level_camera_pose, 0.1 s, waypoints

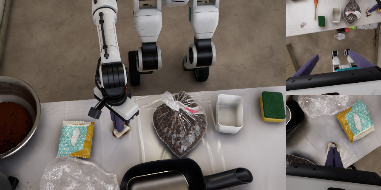R -71 941 456, 0 100 -4, -73 3 68, 3. L 311 588 754, 0 100 0, -100 0 -8, 128. Camera 958, 0 86 52, 100 0 0
R482735364500600496427503568003 L578647439500600500400500492128

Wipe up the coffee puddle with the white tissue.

R483736364500600498426501568006
